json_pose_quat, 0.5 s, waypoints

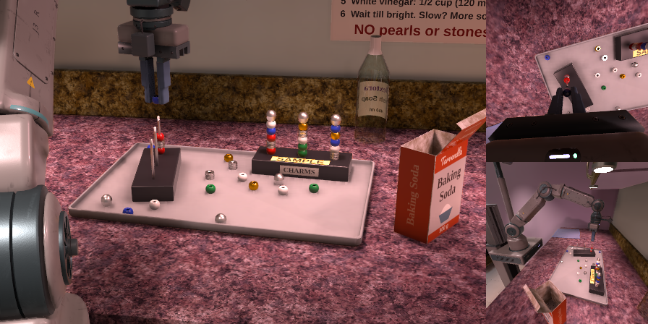R 671 23 139, -1 0 -100, -25 -97 0, 15. Base. Camera -440 -298 494, 91 14 -39, 15 -99 -1
{"arm": {"position": [0.671, 0.023, 0.139], "rotation": [0.000, 0.992, -0.127, -0.004], "gripper": 0.015}, "base": [0.000, 0.000, 0.000]}

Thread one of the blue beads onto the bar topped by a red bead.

{"arm": {"position": [0.672, 0.023, 0.126], "rotation": [-0.001, 0.992, -0.129, 0.000], "gripper": 0.011}}
